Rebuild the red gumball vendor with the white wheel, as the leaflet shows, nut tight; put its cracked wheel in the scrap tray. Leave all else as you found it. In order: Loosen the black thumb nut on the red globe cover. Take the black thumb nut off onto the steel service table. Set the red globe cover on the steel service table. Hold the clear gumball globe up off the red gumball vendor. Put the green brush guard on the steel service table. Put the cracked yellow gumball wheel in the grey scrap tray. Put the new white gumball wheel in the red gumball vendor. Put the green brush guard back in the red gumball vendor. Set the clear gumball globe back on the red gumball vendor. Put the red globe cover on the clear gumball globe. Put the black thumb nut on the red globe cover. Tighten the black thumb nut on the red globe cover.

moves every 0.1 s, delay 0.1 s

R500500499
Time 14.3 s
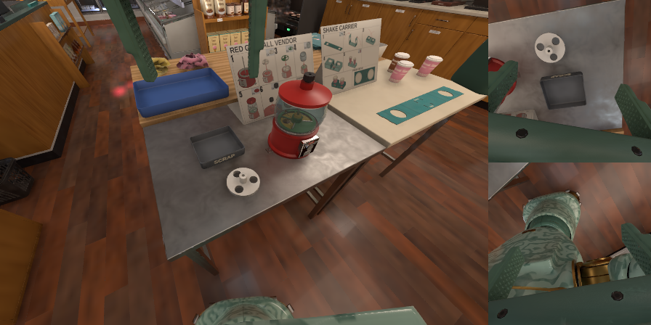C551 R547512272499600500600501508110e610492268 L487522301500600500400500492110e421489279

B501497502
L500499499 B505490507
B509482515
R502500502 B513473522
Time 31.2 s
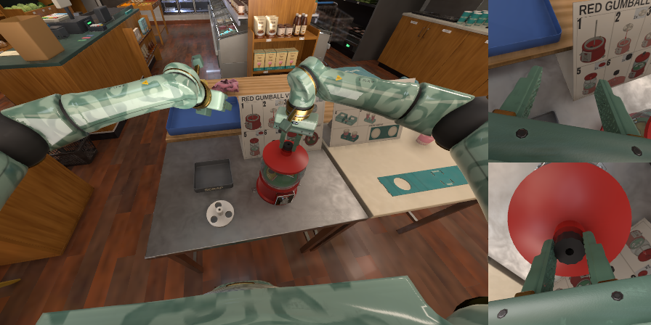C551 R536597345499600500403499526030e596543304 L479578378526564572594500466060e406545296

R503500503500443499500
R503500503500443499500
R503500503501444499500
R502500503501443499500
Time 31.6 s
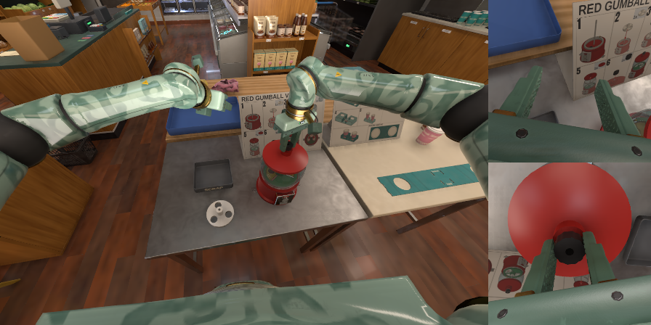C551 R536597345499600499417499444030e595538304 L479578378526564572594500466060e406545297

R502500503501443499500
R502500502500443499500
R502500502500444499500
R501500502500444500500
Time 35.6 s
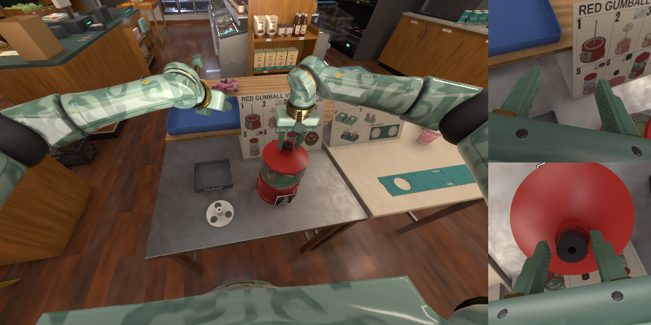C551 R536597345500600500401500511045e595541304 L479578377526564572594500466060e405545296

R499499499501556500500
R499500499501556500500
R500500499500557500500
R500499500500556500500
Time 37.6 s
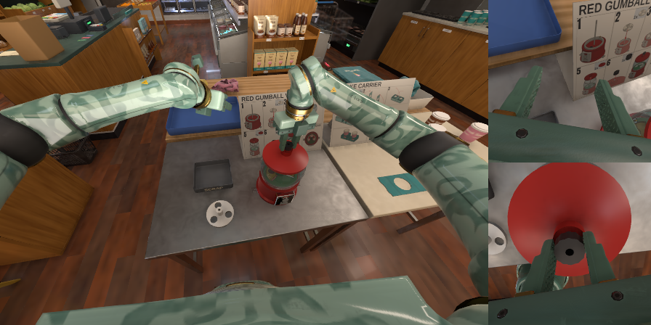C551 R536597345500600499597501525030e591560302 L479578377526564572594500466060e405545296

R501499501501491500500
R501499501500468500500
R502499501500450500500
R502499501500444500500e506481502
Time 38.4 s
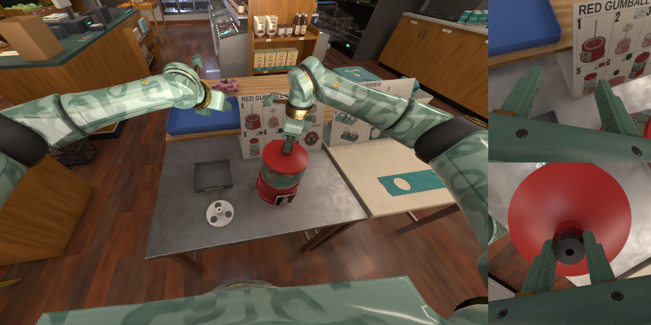C551 R536597345499600500524500597030e594552303 L479578377526564572594500466060e405545296

R502499501500443499500
R502499501500443499500
R502499501500443499500
R502499501500444499500
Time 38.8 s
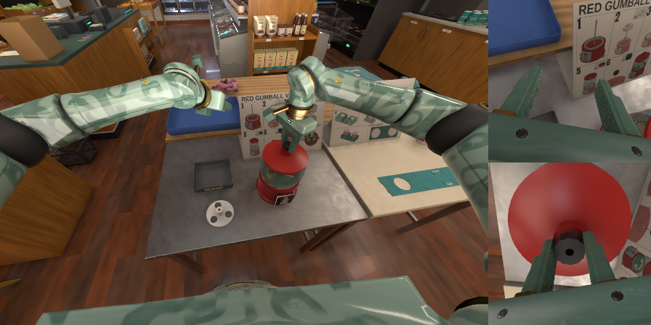C551 R536597345499600500442500582030e595546304 L479578377526564572594500466060e405545296

R502499501500443499500
R502499501500443499500
R502499501500443499500
R502499502500443499500
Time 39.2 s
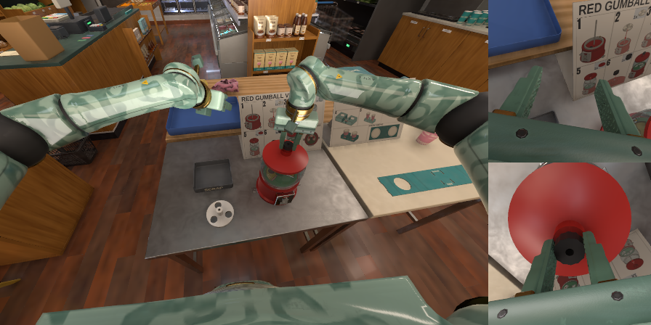C551 R536597345499600500401499510030e595541304 L479578377526564572594500466060e405545296

R502499502500443499500
R502499502500443499500
R502499502500443499500
R502499502500443499500
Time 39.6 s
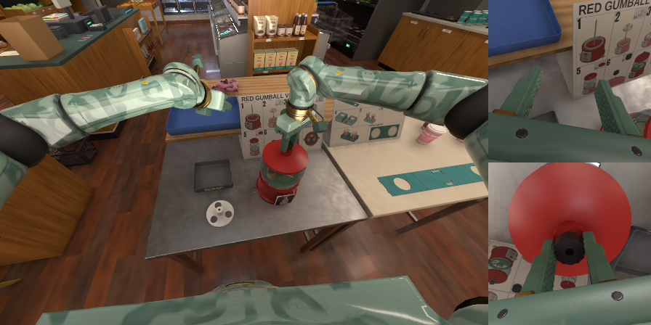C551 R536597345499600500428499431030e595537304 L479578377526564572594500466060e405545296

R502499501500443499500
R502499501500443499500
R502499501500443499500
R502499501500444499500
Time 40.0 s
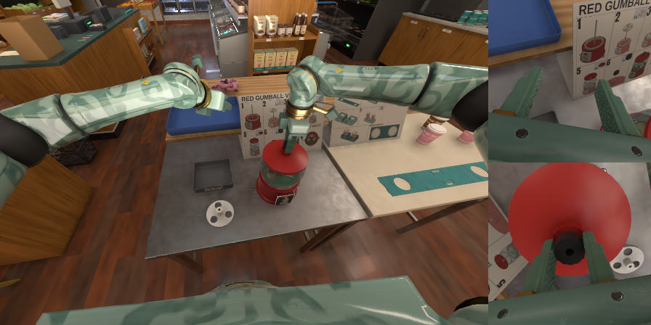C551 R536596345499600500506500400030e595532304 L479578377526564572594500466060e406545296

R502499501500444499500
R502499501500442500500
R502499501500443499500
R502499501500443499500
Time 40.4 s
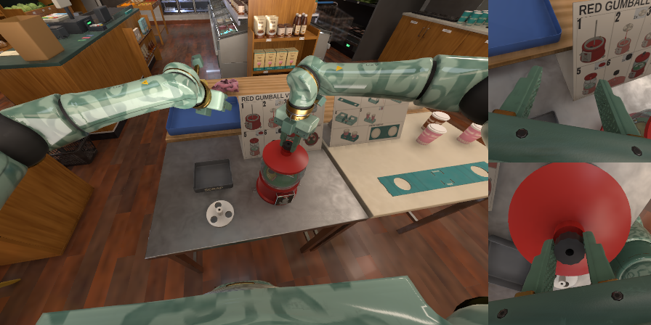C551 R536596345499600500579501439030e594529304 L479578377526564572594500466060e406545296

R502499501500442499500
R502499501500443499500
R502499501500452499500
R502499501500474499500
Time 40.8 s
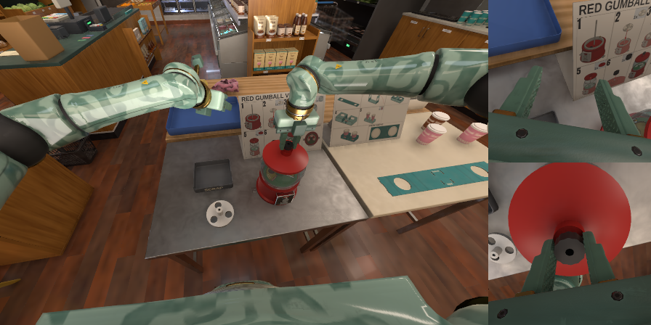C551 R536596345499600500598501521030e593526304 L479578377526564572594500466060e406545296

hold
hold
R502499501500500499515
hold
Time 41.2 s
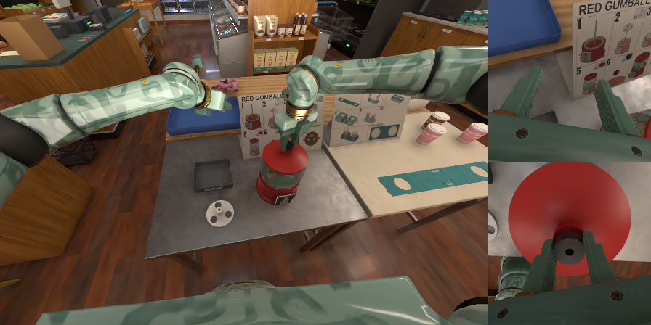C551 R536596345499600500591501542030e593526304 L479578377526564572594500466060e406545296

hold
hold
R500500499500501500500
R500500499500519500500
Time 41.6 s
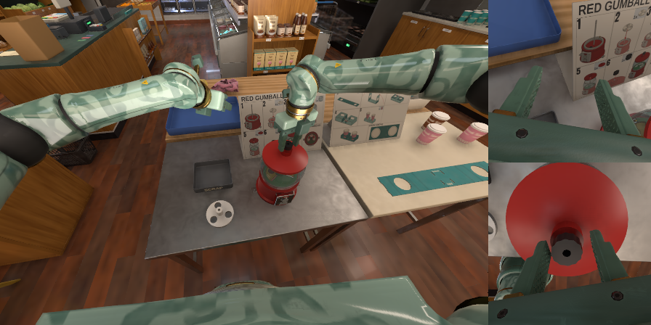C551 R536596345500600500591500542045e593525304 L479578377526564572594500466060e405545296

R500500499501542500500
R500499500501554500500
R500499500500556500500e503510500
R500500499500556500500
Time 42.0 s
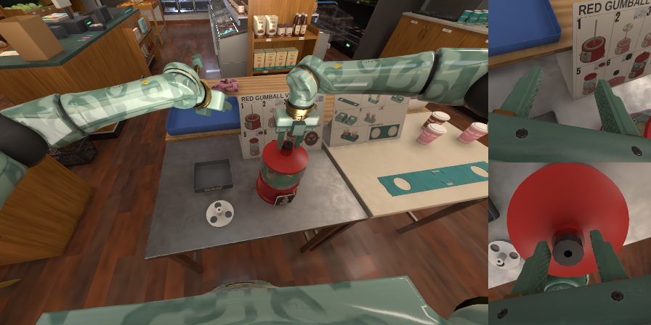C551 R536596345500600500600500491045e593527304 L479578377526564572594500466060e405545296

R500500499501557500500
R500500499501557500500
R500500499501556500500
R500499500501556500500
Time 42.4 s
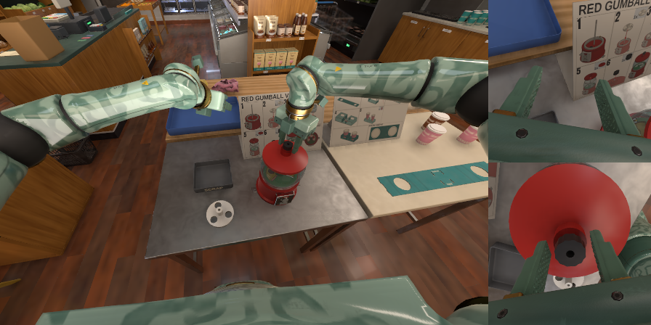C551 R536597345500600500558500418045e594531304 L479579377526564572594500466060e405545296

R500499500501556500500
R500499499501556501500
R500500499501556500500
R500500499500557500500
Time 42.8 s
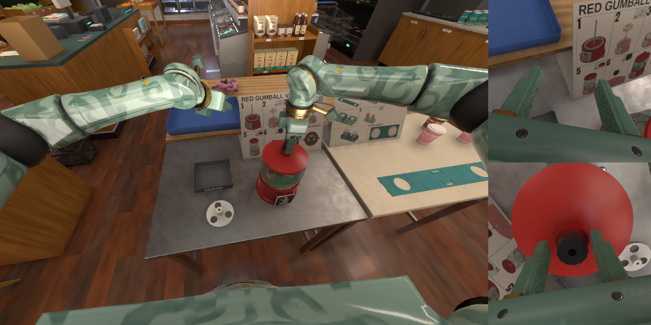C551 R536597345500600500477500403045e595534304 L479579377526564572594500466060e405545296

R500500500501556500500
R500500500501556500500
R500499499501557500500
R500499499501556500500
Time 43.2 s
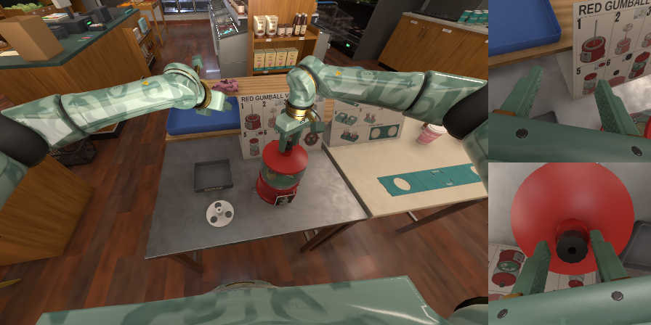C551 R536597345500600500411500455045e595538304 L479579377526564572594500466060e405545296

R500500499500556500500
R500500500500556500500
R500500500501556500500
R500499499501556500500
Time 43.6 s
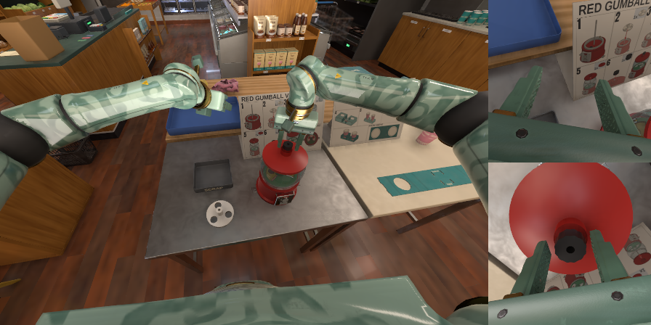C551 R536597345500600500408500538045e595542304 L479579377526564572594500466060e405545296

R500499499500556500500
R500500499500557500500
R499500499501557500500
R499499499501556500500
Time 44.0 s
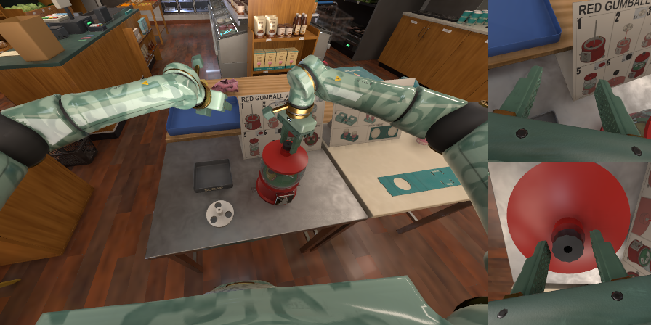C551 R536597345500600499470501595045e595547304 L479579377526564572594500466060e405545296

R500499499500556500500
R500500500500556500500
R500500500501556500500e496517499
R500500499501553500500
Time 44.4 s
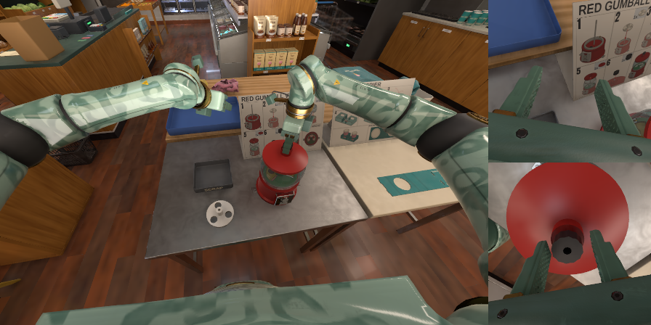C551 R536597345500600499552500585045e594552303 L479578378526564572594500466060e405545296

R500500499500549500500
R500499500500538500500e494516498
R499499499500519500500
R499500499
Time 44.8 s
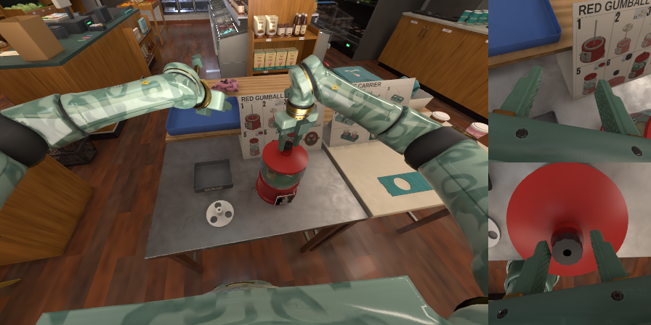C551 R536596345500600500595500530045e592559303 L479578377526564572594500466060e405545296

R500500500501500500500
hold
hold
R500499499500500500460
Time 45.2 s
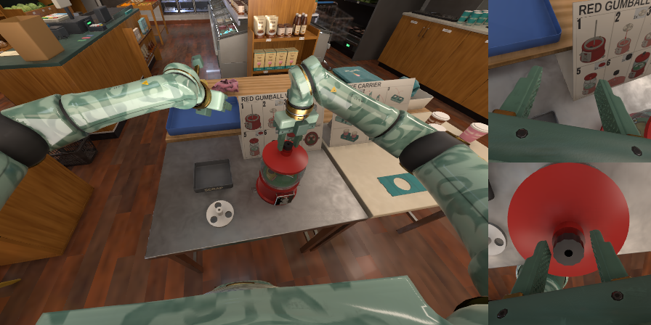C551 R536597345500600500597500526045e591560302 L479579377526564572594500466060e405545296

R500499499500500500460
R502499500500500500469
hold
R502499500500489500500
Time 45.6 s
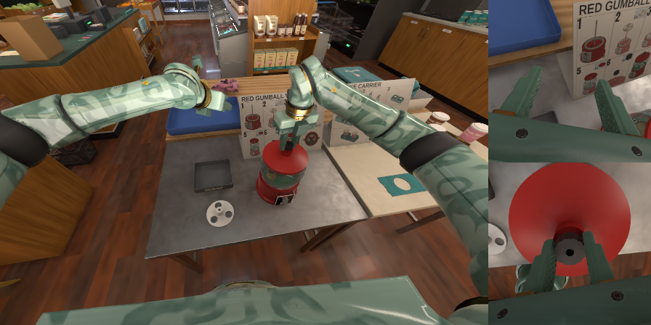C551 R536597345499600500597500526030e592560302 L479579377526564572594500466060e406545296

R501499500500467500500
R501499500500450499500
R502499500499444499500
R502500500499444499500e506480502
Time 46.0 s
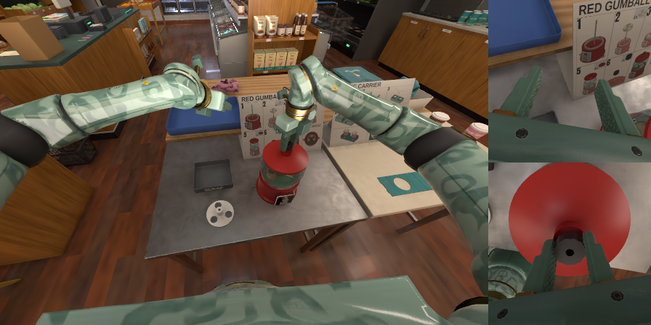C551 R536597345500600500576500565030e593557303 L479578378526564572594500466060e405545296

R502500500500443499500
R502500500500443499500
R502500500500442499500
R503500501500443499500
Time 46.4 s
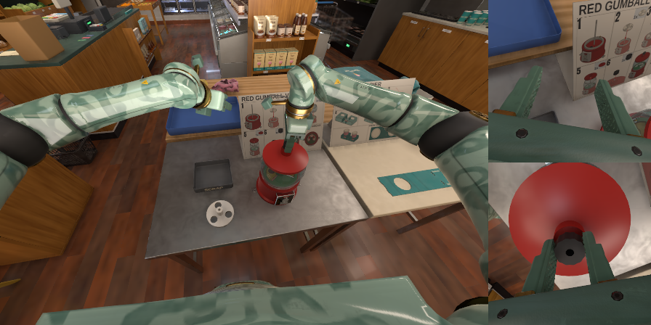C551 R536596345499600500501500600030e595550304 L479578377526564572594500466060e406545296

R502500501500443499500
R502500501500443499500
R502500501500442499500
R502500501500443499500
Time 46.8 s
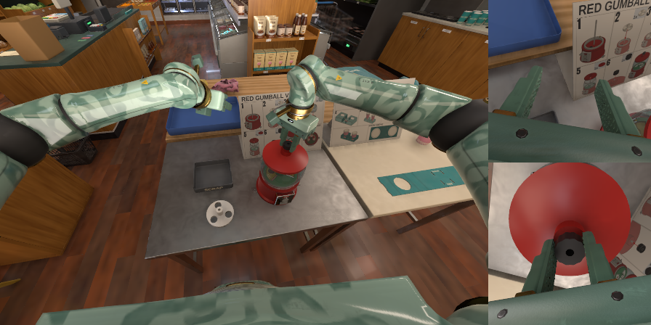C551 R536596345499600500425499566030e595544304 L479578377526564572594500466060e405545296

R502500502500443499500
R502500502500443499500
R501500502500443499500
R501500502500443499500
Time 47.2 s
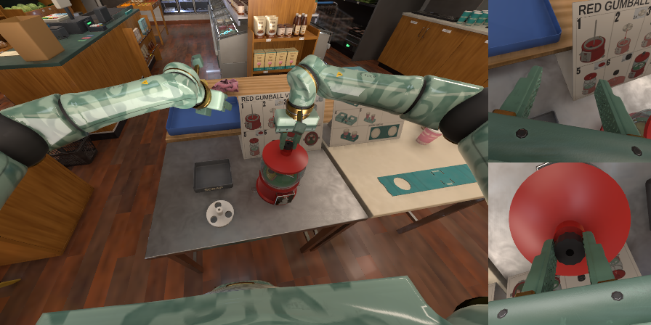C551 R536596345499600500401499486030e595539304 L479578377526564572594500466060e405545296

R501500502500442499500
R501500502501442499500
R500500501501442499500
R500500501500443499500
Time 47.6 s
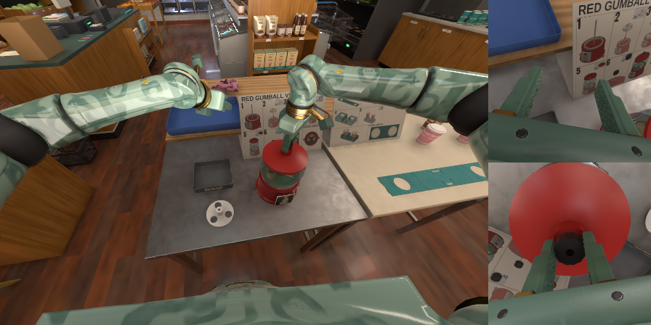C551 R536596345499600500446499416030e595535304 L479578377526564572594500466060e405545296

R500500501500443499500
R500500501500444499500
R500500500500443500500
R500500500500444500500
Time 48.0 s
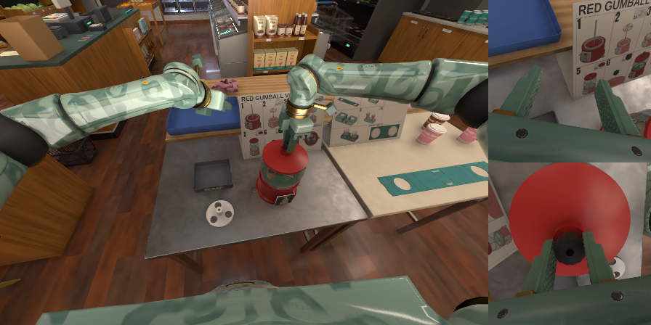C551 R536596345500600500529500404030e594531304 L479578377526564572594500466060e405545296

R500500500500444499500
R500500500500444500500
R500500499500443500500
R500500499500443500500
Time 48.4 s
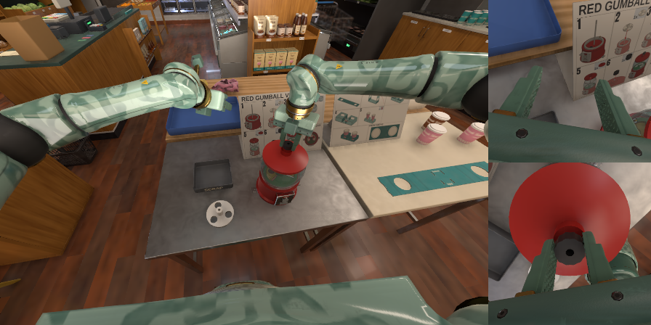C551 R536596345499600500591501459030e594528304 L479578377526564572594500466060e405545296

R500500499499443500500
R500500499499455499500
R500500499500477499500
hold
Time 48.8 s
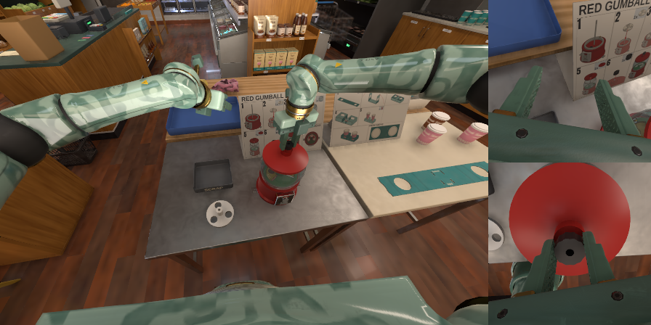C551 R535596345499600500593501537030e593525304 L479578377526564572594500466060e405545296

R501500499
hold
R501500499500500499516
hold
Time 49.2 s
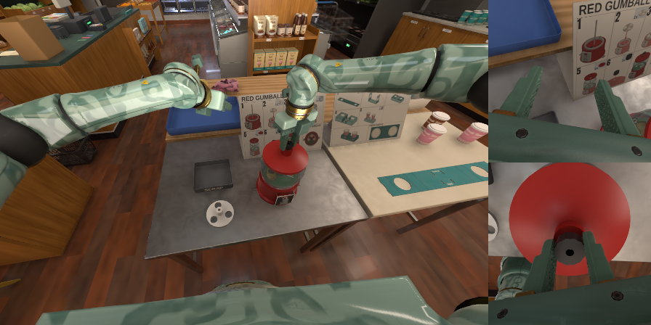C551 R535596345499600500591501542030e593525304 L479578377526564572594500466060e405545296

hold
R500499500500500500500
R500499500500511500500
R500499500500533500500e502506500
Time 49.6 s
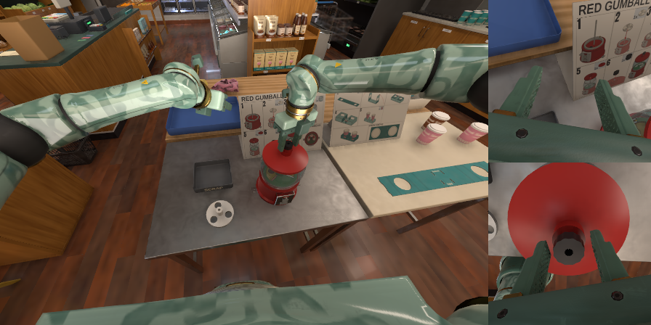C551 R536596345500600500591500541046e593525304 L479578377526564572594500466060e405545296

R500499499500550500500
R500500499501556500500
R500500500501557500500
R500500500501556500500
